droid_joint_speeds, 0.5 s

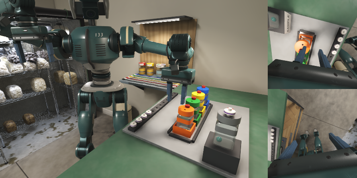R joints 114 37 -88 106 -67 100 -108, 398 -124 316, 0 0 -100, 0 -100 0, 110. L joints 53 68 -41 97 -102 104 -12, 441 423 154, 2 0 -100, -55 -83 -1, 41. Torso joints 441. Base. Camera 973 294 390, -94 -6 -34, -5 100 -3

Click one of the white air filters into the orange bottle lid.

[0.00, 0.00, 0.00, 0.00, 0.00, 0.00, 0.00, 0.00, -0.10, -0.37, -0.19, 0.32, -0.22, -0.06, 0.60, 0.62, 0.000, 0.000, 0.000, 0.000]
